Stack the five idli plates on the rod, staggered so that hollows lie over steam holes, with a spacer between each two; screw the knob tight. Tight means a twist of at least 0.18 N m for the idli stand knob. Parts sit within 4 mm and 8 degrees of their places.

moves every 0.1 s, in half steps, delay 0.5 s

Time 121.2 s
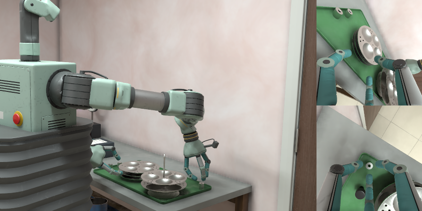C509 R549636658527596491427515434035t500474647i522513646m478513646e530555597 L462628673568543559532410528072t500522647i547472647m453473646e363625670

Rt500505500m504498500
Rt500505500i496498500m504498500
Rt500501500i499500500m500499500
R497494501t500505497i493496497m506496497
R497478501t500510494i487493493m512492493
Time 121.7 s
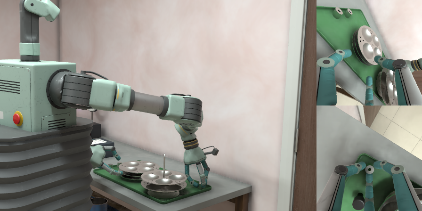C509 R549643658527596490427514434022t500482647i518510646m483510646e528559599 L462628673568543559532410528072t500522647i547472647m453473646e363625670

R494458498t500513492i484491490m516490490
R481432492500496500500t500512494
R462416485501492503500t500509496i489492494m513492493
R439406477501488506500t500507497i492494496m510494495
R420404469502486508500
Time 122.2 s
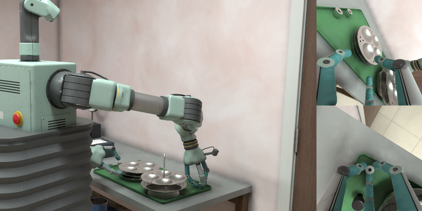C509 R549643658527596491427515434017t500485647i515509646m485509647e528560599 L462628673568543559532410528072t500522647i547472647m453473646e363625670

R410404465501484510500t500509496i491493495m511494494e516452458
R406406465501482510500t500510495i489492494m513493493
R404406464501482510500t500512495i487492493m514492492
R403406465501482510500t500512494i487491492m515491491
R406406465501482510500
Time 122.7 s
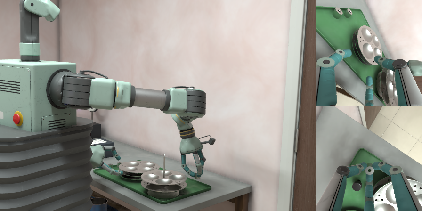C509 R544630656526596492429514431016t500486646i514509645m486508646e531552595 L462628673568543559532410528072t500522647i547472647m453473646e363625670

R410410465501482510500
R420424469502484508500
R432442472500488507500
R454474482501492506500
R475500491t500508497i492494496m510493495
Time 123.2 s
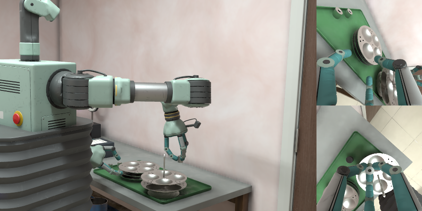C509 R525612649521598496437511423015t500486646i514508645m486509646e534542586 L462628673568543559532410528072t500522647i547472647m453473646e363625670

R488512497
Rt500508496
hold
hold
R497498501
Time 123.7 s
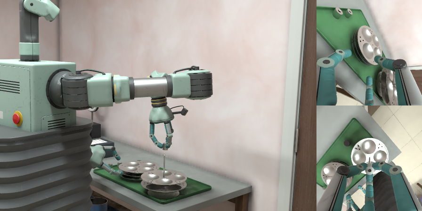C509 R512600644516599499445508417015t500486646i514508645m486509646e534535582 L462628673568543559532410528072t500522647i547472647m453473646e363625670

hold
R499500502499500497500
R499502502498500492500
R499502502497500491500
R499502502
R499504502
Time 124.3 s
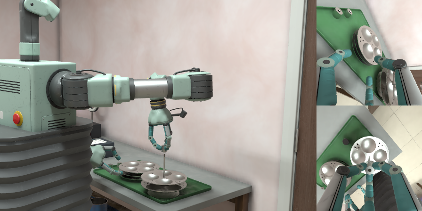C509 R511602644516599499445508417016t500486646i515508646m486509646e534536582 L462628673568543559532410528072t500522647i547472647m453473646e363625670

R497506501
R497510498 L498498499
R496514499
R497524498
R497536501
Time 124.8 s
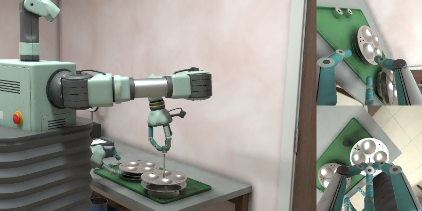C509 R511603644519598498445509417016t500486646i515508646m486509646e534536584 L462628673568543559532410528072t500522647i547472647m453473646e363625670

R497554501
R497568501501500498500
R498578499
R498578499
R498570499
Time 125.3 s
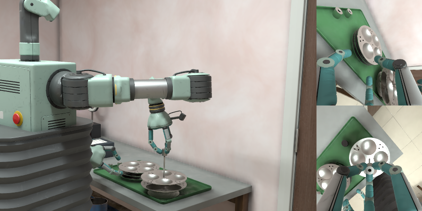C509 R511606644520598498445509417016t500486646i515508646m486509646e534537585 L462628673568543559532410528072t500522647i547472647m453473646e363625670

R497556501
R497538501
R496520499
hold
R497500498
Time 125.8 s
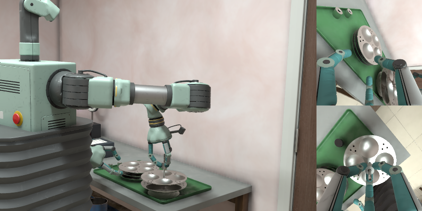C509 R512620644520598498445509417016t500486646i515508646m486509646e534546586 L462628673568543559532410528072t500522647i547472647m453473646e363625670

hold
Rm510492494
Rt500506497i493495497m507494496 L499500502t500515500i486509500m514508500
R497496501500502500500t500502499i498498499m503498499 L507508507t500516500
Rt500499500i501500500m500501500 L516518515
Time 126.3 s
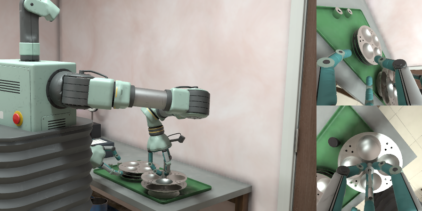C509 R511627644520598498445510417016t500486646i515508646m486509646e533551586 L462628673568543559532410528072t500522647i547472647m453473646e363625670

R497496501500504500500t500498500i502501500m498502500 L521526519e514488526
R497494501t500497500i503502500m497502500 L521526519
R501474503t500496500i503502500m496502500 L515518514
R505452510500498500500t500492500i506504500m494503500
R521440538500496500500t500493500i504503500
R534444568499496497500
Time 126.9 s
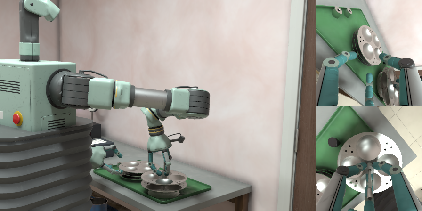C509 R512627644520598498445510417018t500484647i516509646m485509647e533551586 L463629674568543559532410528063t500537647i535480647m465480647e363624670

R528464600500496493500t500498500m498501500
R509484621500494486500t500499500
R488500631500492481500
R476506635499492476500i501500500
R469508635500492474500
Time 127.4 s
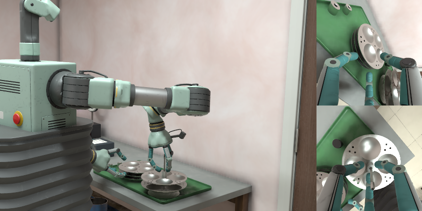C509 R513622646520598498445510417032t500476647i521512646m480512646e533548587 L466633676568543559532410528061t500538647i534481647m466481647e365623673

R467510631500490474500
R471520615501492479500
R476532592502492482500
R486542558
R491544528
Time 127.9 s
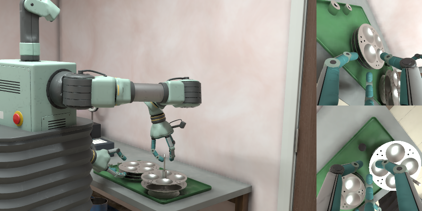C509 R515619669528596498449514415035t500474647i522513646m478513646e527545607 L466633676568543559532410528061t500538647i534481647m466481647e365623673

R497532508
hold
R499504497
hold
hold
